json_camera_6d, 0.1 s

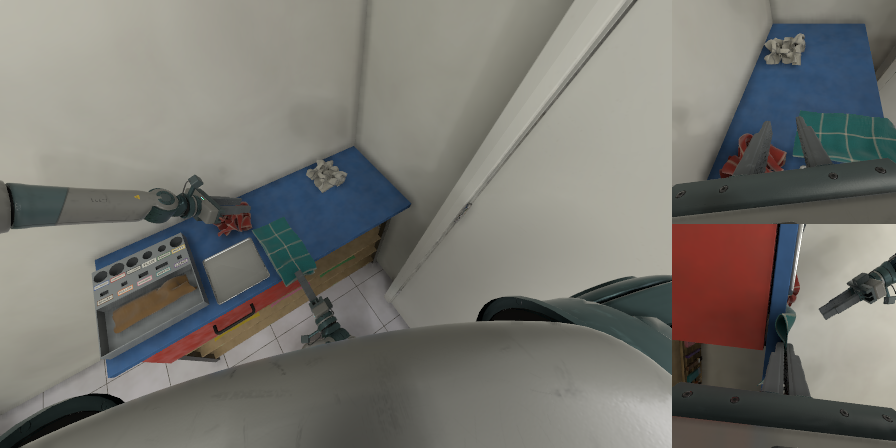R -132 183 854, -54 -74 40, 3 -49 -87, 3. L -327 -65 828, 46 -8 88, 76 55 -35, 40. Base. Head -12 58. Camera 1608, 0 -53 -85
{"right": {"position": [-0.132, 0.183, 0.854], "rotation": [-0.843, 0.457, -0.284, 0.027, -0.492, -0.870], "gripper": 0.003}, "left": {"position": [-0.327, -0.065, 0.828], "rotation": [0.457, -0.833, -0.312, 0.759, 0.548, -0.351], "gripper": 0.040}, "base": [0.000, 0.000, 0.000], "head": [-0.210, 1.014]}

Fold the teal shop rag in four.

{"right": {"position": [-0.133, 0.185, 0.858], "rotation": [-0.842, 0.457, -0.288, 0.027, -0.497, -0.867], "gripper": 0.003}, "left": {"position": [-0.327, -0.065, 0.828], "rotation": [0.457, -0.833, -0.312, 0.759, 0.548, -0.351], "gripper": 0.040}, "base": [0.000, 0.000, 0.000], "head": [-0.210, 1.014]}
